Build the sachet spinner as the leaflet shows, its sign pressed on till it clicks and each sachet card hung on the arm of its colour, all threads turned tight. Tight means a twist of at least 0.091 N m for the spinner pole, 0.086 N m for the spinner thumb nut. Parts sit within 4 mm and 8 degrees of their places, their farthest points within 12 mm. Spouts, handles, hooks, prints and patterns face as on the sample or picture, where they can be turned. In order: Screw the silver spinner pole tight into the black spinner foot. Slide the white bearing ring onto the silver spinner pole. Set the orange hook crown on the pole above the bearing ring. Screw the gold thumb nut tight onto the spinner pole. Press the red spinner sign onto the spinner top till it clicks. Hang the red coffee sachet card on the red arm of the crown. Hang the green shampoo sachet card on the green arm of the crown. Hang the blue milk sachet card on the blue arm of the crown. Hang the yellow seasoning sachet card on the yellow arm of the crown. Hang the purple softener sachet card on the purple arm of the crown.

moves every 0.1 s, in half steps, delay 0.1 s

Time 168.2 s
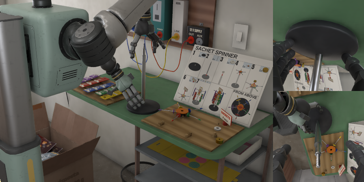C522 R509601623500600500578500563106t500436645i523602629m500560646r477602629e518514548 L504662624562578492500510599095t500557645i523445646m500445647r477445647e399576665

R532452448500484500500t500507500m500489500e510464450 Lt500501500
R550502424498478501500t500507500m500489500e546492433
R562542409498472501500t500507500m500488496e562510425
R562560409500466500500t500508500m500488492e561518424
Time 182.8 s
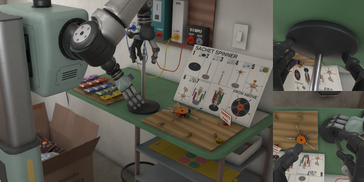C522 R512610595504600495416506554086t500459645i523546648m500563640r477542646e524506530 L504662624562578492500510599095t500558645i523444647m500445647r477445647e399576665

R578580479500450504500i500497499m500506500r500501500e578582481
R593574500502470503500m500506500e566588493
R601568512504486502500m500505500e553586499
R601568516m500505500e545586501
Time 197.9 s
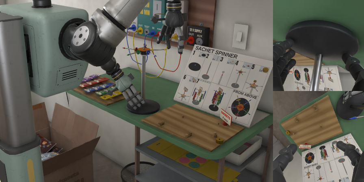C522 R542590580503600497454504588075t500448645i523598633m500541647r477603629e528502507 L504662624562578492500510599095t500558645i523444646m500445647r477445647e399576665

R563568427498444501500t500509500m500488500e552552443
R558578433498444501500t500509500m500495500e552564448
R554582435499444503500t500509500m500495500e547566451
R554586435501444502500t500509500e544572448
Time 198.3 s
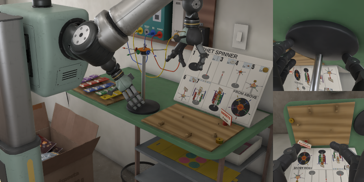C522 R556606564501600498421502561055t500457645i523598633m500530647r477603629e539515494 L504662624562578492500510599095t500558645i523444646m500445647r477445647e399576665

R553584438500446500500t500511500e540578450
R552584436500450500500t500501500m500497500e533576454
R553584438500454500500t500508498i500503497m500487496r500498501e527576456
R552584439500456500500t500502500i500505496m500500499r500500499e522578459 Lt500499501
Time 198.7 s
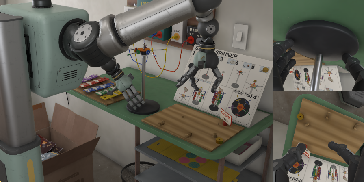C522 R568625550500600499403501526043t500465645i523598633m500526647r477603629e546532483 L504662623562578492500510599095t500558645i523444646m500445647r477445647e399576665

R547584442500462500500t500505500m500503500r500501499e516574465
R542582449500468500500t500503501e511564472
R529574464500478500500t500503500e510556485
R516560484502488499500e508542498
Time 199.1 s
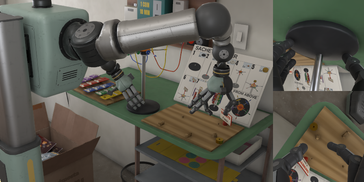C522 R578644538500600499400500499039t500470645i523601631m500526646r477603628e549547476 L504662623562578492500510600095t500558645i523444646m500445647r477445647e399576665

R504542495502494499500e505528501
R499524498e504520502
R498510501
hold
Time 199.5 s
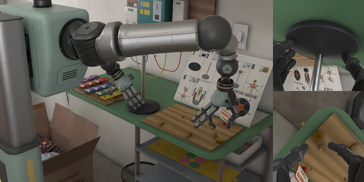C522 R580653536500600500400500495038t500471645i523602630m500527646r477603629e550551476 L504662624562578492500510600095t500558645i523444646m500445647r477445647e399576665

R497498502
hold
Lt500498500
hold
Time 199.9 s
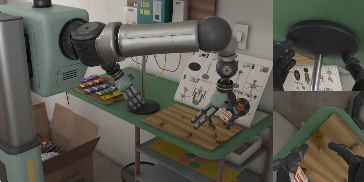C522 R580653536500600500400500495038t500471645i523602630m500527646r477603629e550551476 L504662624562578492500510600095t500557645i523444646m500445647r477445647e399576665

R497498502
hold
R497496502
hold
R498498501
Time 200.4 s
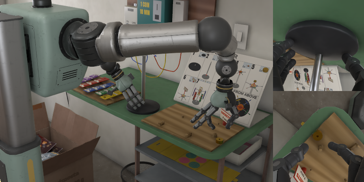C522 R579652537500600500400500495038t500471645i523602630m500527646r477603629e550551476 L504662624562578492500510599095t500557645i523444646m500445647r477445647e399576665

Li500501501
R498504501500502500500
R498516501500506500500
R498532501500510500500
R497548499500516500500e506534510 Lt500498501
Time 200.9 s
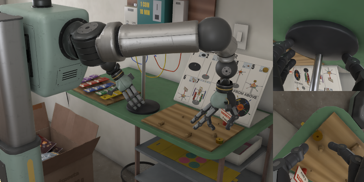C522 R579655537500600500400500499038t500471645i523602630m500527646r477603629e550553477 L504662624562578492500510599095t500557645i523444647m500445647r477445647e399576665

R497552499500516500500 Li500501500
R499542498
R498524501
R498514501
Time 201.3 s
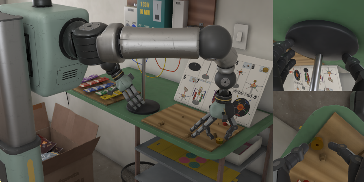C522 R579665536499600500400499507038t500471645i523602630m500527646r477603629e551558478 L504662624562578492500510599095t500557645i523444647m500445647r477445647e399576665

R498506501
R498502501
hold
hold
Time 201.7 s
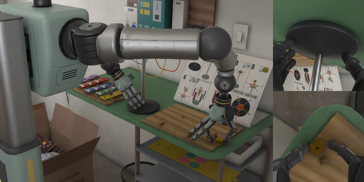C522 R579667537500600500400500507038t500471645i523602630m500527646r477603629e551559479 L504662624562578492500510599095t500557645i523444647m500445647r477445647e399576665

hold
Rt500503500m500497500
Rt500505500m500496500
Rm500496500
Rt500505500m500496500
Rt500505500m500496500
Rt500505500m500496500 Li500501499
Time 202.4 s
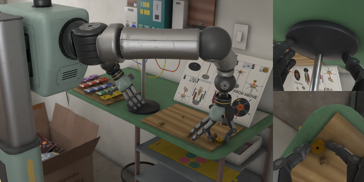C522 R579667537500600500400500507027t500477645i523602630m500522646r477603629e551559479 L504662624562578492500510599095t500557645i523444647m500445647r477445647e399576665

Rt500503499i500500499m500495499r500499501
Rt500508497i500498502m500488496r500495504
Rt500513495i500495504m500480492r500494505
Rt500514495i500494505m500479492r500494505 Li500500501
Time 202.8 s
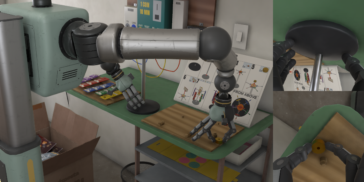C522 R579667537500600500400500507022t500479644i523598633m500519646r477599632e551559479 L504662624562578492500510599095t500557645i523445646m500445647r477445647e399576665

R497494499t500514495i500493505m500479492r500494505
R497484499i500494505r500494505
R498476501i500494504m500480492r500493505 Li500499500
R498476501t500513496i500494504m500481493r500493505 Li500499500
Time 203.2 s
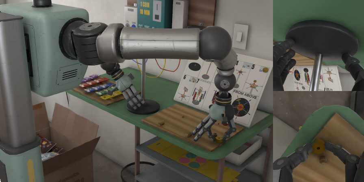C522 R579664537500600500400500507021t500480644i523591638m500518646r477593637e551558478 L504662624562578492500510599095t500557645i523445647m500445647r477445647e399576665

R498470501
R498454501t500512496i500496502m500482493r500496503
R497438502t500511496m500482493r500498501
R495428503500496500500t500510497i500497501m500484494r500499500 Lt500499501
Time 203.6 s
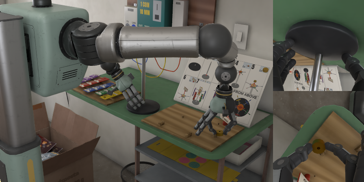C522 R579655537500600501400500507021t500480644i523585642m500519646r477588641e550555475 L504662624562578492500510599095t500557645i523445647m500445647r477445647e399576665

R490416511497482499500t500509497i500496502r500501499e496464500
R478404522497464499500i500495502m500485495e496458509 Li500499500
R465400539500448500500t500509497i500495502m500486495e495444522
R454406556500434500500i500496502e494432536
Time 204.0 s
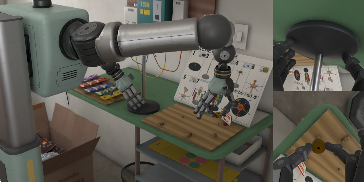C522 R575635541500600501402500482021t500480644i523580644m500519646r477584643e549546476 L504662623562578492500510600095t500558645i523444647m500445647r477445647e399576665

R444412566498422501500t500508497e491422552
R437420573498412501500m500487495e489428560
R435426574500408500500e485432560
R435428574500406500500e477428563
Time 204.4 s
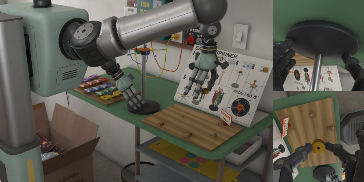C522 R562617557500600500432500426021t500479644i523578645m500519646r477584643e546530487 L504662624562578492500510600095t500557645i523444647m500445647r477445647e399576665

R437430573500404500500e472430566 Lt500499500
R438432572500404500500
R438436572500404500500
R437442573500404500500 Li500501500
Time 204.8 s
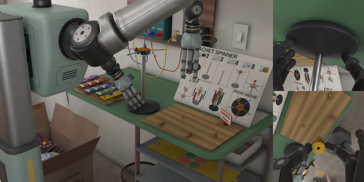C522 R549603572500600500499500400021t500479644i523578645m500519646r477584643e540516500 L504662624562578492500510599095t500557645i523444647m500445647r477445647e399576665

R434448577500404500500
R431454579500404500500t500509497m500486495e454454574
R425458585500404500500
R424462587500408500500
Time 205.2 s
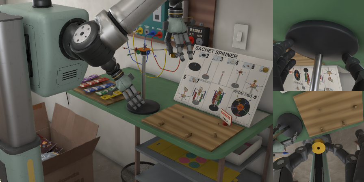C522 R534592590500600500566500425021t500479644i523578645m500519646r477584643e530506516 L504662624562578492500510599095t500557645i523444647m500445647r477445647e399576665

R424464590500412500500
R424466587500418500500
R429472580500432500500
R439478569500448500500
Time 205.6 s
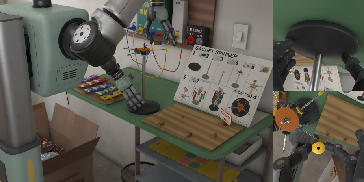C522 R518585609500600499597500476021t500479644i523578645m500519646r477584643e516501533 L504662624562578492500510599095t500557645i523444647m500445647r477445647e399576665

R451490555501462502500
R467502538501476502500
R481510523502486499500
R489512513502492499500
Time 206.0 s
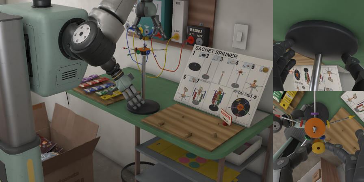C522 R510585619500600500600500497021t500479644i523578645m500519646r477584643e509501542 L504662624562578492500510599094t500557645i523444647m500445647r477445647e399576665

R496510505
hold
hold
hold
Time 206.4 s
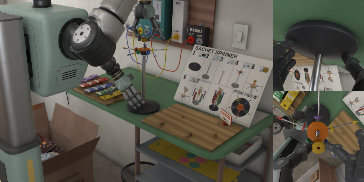C522 R509586620500600500600500499021t500479644i523578645m500519646r477584643e509502543 L504662624562578492500510599094t500557645i523444647m500445647r477445647e399576665

hold
hold
R501500495
hold
hold
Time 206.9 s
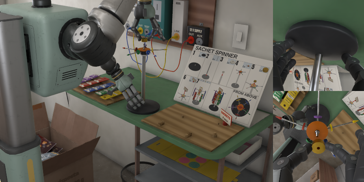C522 R509586619500600500600500499021t500479644i523578645m500519646r477584643e509502542 L504662624562578492500510599094t500557645i523444647m500445647r477445647e399576665

hold
R499500505
R498504513497500499500
R499510517
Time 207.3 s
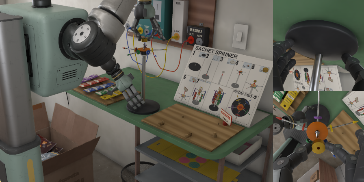C522 R509587621501600499600499499021t500479644i523578645m500519646r477584643e508502544 L504662624562578492500510599095t500557645i523445647m500445647r477445647e399576665

R498514515499500498500 Lt500500501
R498514508499500498500
R501514502
R502518499
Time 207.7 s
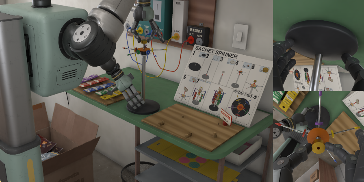C522 R509590623501600498600498499021t500479644i523578645m500519646r477584643e507504548 L504662624562578492500510599094t500557645i523445647m500445647r477445647e399576665

R501522497
R501520497
R499514498
R499506498 Lt500501500
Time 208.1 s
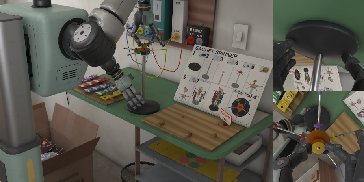C522 R509594623501600498600498499021t500479644i523578645m500519646r477584643e509506548 L504662624562578492500510599095t500557645i523445647m500445647r477445647e399576665

hold
hold
R502498499500522500500
R502498499500548500500
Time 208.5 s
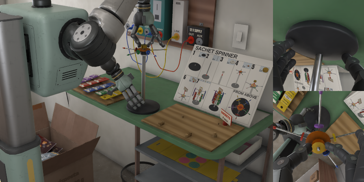C522 R509594623502600498600498492021t500479644i523578645m500519646r477584643e509506548 L504662624562578492500510599095t500557645i523445647m500445647r477445647e399576665

R501500497502576499500
R501500497502600499500e515518505 Lt500500499
R501500497502610499500e508510505
R499500498503614498500e499502503
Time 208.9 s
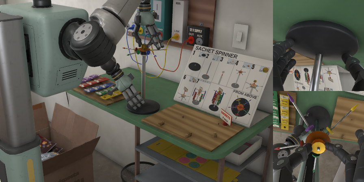C522 R509595623501600498572498430021t500479644i523578645m500519646r477584643e512509549 L504662624562578492500510599095t500557644i523445646m500445647r477445647e399576665

R499500498503614498500e498500501
R501498497502612499500e500504504
R501498497502610499500e499504505 Lt500500501
R501500497502612499500e498502504
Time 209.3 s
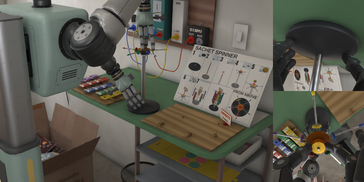C522 R509595623501600498495498400021t500479644i523578645m500519646r477584643e512509549 L504662624562578492500511599095t500557644i523444646m500445647r477445647e399576665

R499500498502614499500e499502503
R499500498503612498500e499502503 Lt500500501
R499500498503612498500e498500504
R499498498502612499500e498502504 Lt500500501
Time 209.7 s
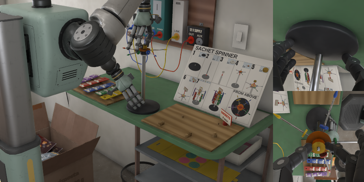C522 R509595622501600498421500439021t500479644i523578645m500519646r477584643e512509548 L504662624562578492500510599095t500558645i523445646m500445647r477445647e399576665

R500498500502610499500e499504505
R500498500502612499500e498502504
R500498500503612498500e498500504
R500498500503612498500e500502504
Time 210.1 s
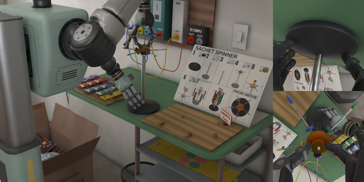C522 R509595622501600498402502519021t500479644i523578645m500519646r477584643e512509549 L504662624562578492500510599095t500557645i523445647m500445647r477445647e399576665

R500498500502612499500e498502504
R500498500502614499500e496500505
R500498500501614497500e498502504
R500498500503612498500e499502503
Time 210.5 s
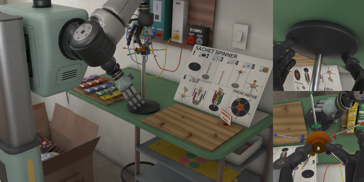C522 R509595623501600498450502586021t500479645i523578645m500519646r477584643e512509549 L504662624562578492500510599095t500557645i523445647m500445647r477445647e399576665

R500498500503612498500e497500502
R502498499502612499500e500506504
R502498499502614499500e501506506
R502498499502610499500e504508507
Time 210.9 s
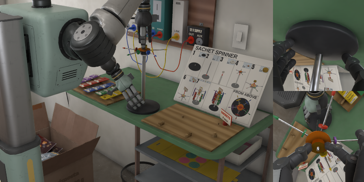C522 R509595623501600498533501594021t500479645i523578645m500518646r477585643e512510549 L504662624562578492500510599095t500557645i523445647m500445647r477445647e399576665

R501498497502588499500t500508497m500487495
R499498498502564499500
R501498497500534500500
R501498497500510500500t500509497
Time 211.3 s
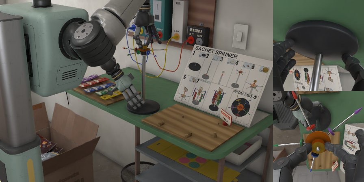C522 R509595623501600498574501567022t500479645i523578645m500518646r477585643e514512550 L504662624562578492500510599095t500557645i523445647m500445647r477445647e399576665

hold
hold
R499498498500496500500t500505499m500493498r500502499
R499498498500488500500t500499500m500499500r500501500
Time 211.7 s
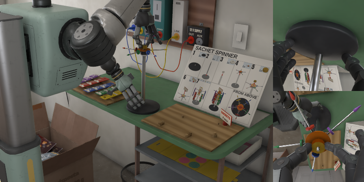C522 R509595623501600498573500568022t500479645i523578645m500518646r477584643e514512550 L504662624562578492500510599095t500557645i523445647m500445647r477445647e399576665

R501498497500472500500m500501500
R501500497498452501500e487488498
R499500498498422501500t500499500m500501500r500499500
R500498500498398501500i500502499m500501500r500501500
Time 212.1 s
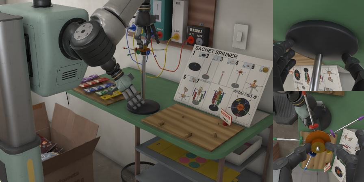C522 R509595623501600498543501590025t500477645i523578645m500520646r477585643e512509549 L504662624562578492500510599095t500557645i523445647m500445647r477445647e399576665

R500498500498388501500t500496500i500504498m500504500r500502499e476478496
R499500498498384501500t500496500i500504498m500504500r500501500
R501498497498384501500t500496500r500502499
R501498497497384502500t500498500i500504498r500503498e472478496
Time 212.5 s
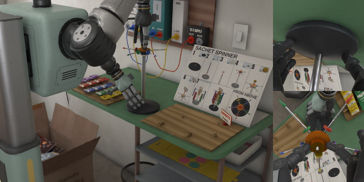C522 R509595623502600498459502591033t500473645i523582643m500524646r477586642e507504548 L504662624562578492500510599095t500557645i523445647m500445647r477445647e399576665

R501500497497386502500t500500499i500512493r500508494
R499500498498384501500t500501500i500513492r500509493
R499498498499384503500i500513491r500507495e469480495
R501498497498386501500i500510492m500501500r500512491
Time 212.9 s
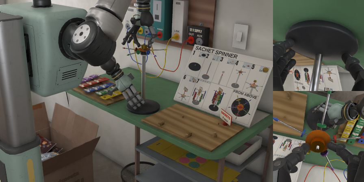C522 R508595623501600498404502527034t500473645i523594636m500525647r477591639e500499546 L504662624562578492500510599095t500557645i523445647m500445647r477445647e399576665

R501498497498388501500i500508494r500511491
R501500497497390502500r500507494e488496503
R501500497498390501500i500503498e498500501 Lt500500499
R501500497498390501500r500504496e501502502
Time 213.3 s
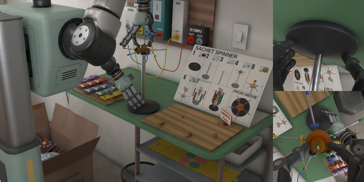C522 R508595623501600498416500446034t500473645i523602629m500525647r477598633e497497546 L504662624562578492500510599095t500557645i523445647m500445647r477445647e399576665

R501500497498392501500r500504496e501502502
R501498497498392501500e501502502
R501498497498390501500i500501499e499502503 L493512497t500500501
R502498499497390502500e498502504
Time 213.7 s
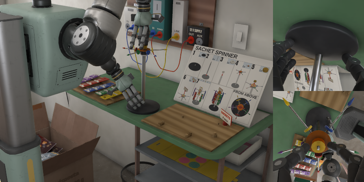C522 R509595622502600498484499401034t500473645i523601630m500525647r477598633e496497546 L504662624562578491500511599095t500557644i523445646m500445647r477445647e399576665

R502500499497390502500e500504504
R502500499498390501500i500502498e502504503 Lt500500501
R501500497498390501500e501502502
R499498498498392501500e500502504
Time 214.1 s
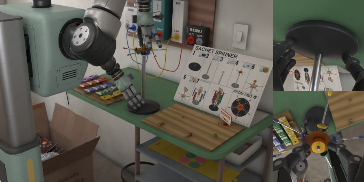C522 R509595623501600498562498422034t500473645i523601631m500525647r477598633e496497546 L504662624562578492500510599095t500557645i523445646m500445647r477445647e399576665

R500500500498392501500e500504504 Lt500500501
R502500499498390501500e503504505
R502500499497390502500e502504503
R500498500497390502500
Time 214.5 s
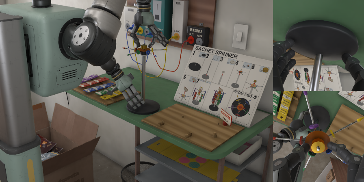C522 R509595623501600498600498493034t500473645i523601631m500525647r477598633e496497546 L504662624562578492500510599095t500557645i523445647m500445647r477445647e399576665

R499500498498398501500
R499498498498418501500
R499498498498442501500
R501500497500470500500r500504496
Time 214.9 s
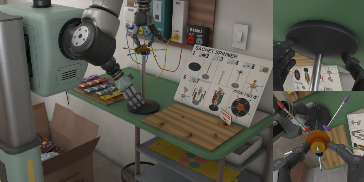C522 R509595623502600498584500554034t500473645i523601631m500525647r477598633e491495546 L504662624562578492500510599095t500557645i523445647m500445647r477445647e399576665

hold
hold
Rr500506494
Rt500503500i500502498m500498500r500505496
R502498499500506500500t500505500m500495500e513506502
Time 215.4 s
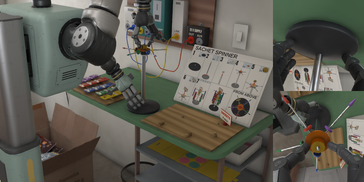C522 R509595623502600498582500557034t500473645i523601631m500525647r477598633e491495546 L504662624562578492500510599095t500557645i523445647m500445647r477445647e399576665

R502498499500510500500t500505500e514508503
R501500497501514502500t500504500m500495500e508506502
R501500497500522500500t500503499i500502498m500497499
R502500499502540499500t500506498i500499500m500491497r500498502 Lt500500499
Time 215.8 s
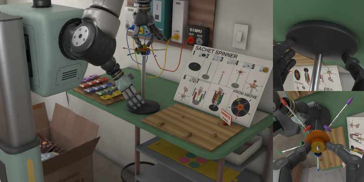C522 R509595623501600498587500549025t500477645i523600631m500520647r477602629e493496546 L504662624562578492500510599095t500557645i523445647m500445647r477445647e399576665

R500500500502564499500t500510497i500496503m500487495r500494505e535516504
R499500498502588499500t500510496i500494505m500487495r500493506e554528508
R501500497502606499500t500510496i500495504m500487495r500493505
R501498497502612499500t500512496i500496502m500485495r500494505
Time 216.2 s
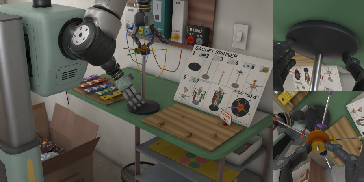C522 R509595623501600498600499497021t500479644i523593637m500518645r477597634e502500546 L504662624562578492500511599095t500557644i523445646m500445647r477445647e399576665

R499498498502614499500i500497502r500493505 Lt500500501
R499498498503612498500i500498501m500484494r500493504 Li500499500
R501498497503612498500i500495503m500484494r500494504
R501500497502612499500t500511497m500485495r500495503 Lt500500501
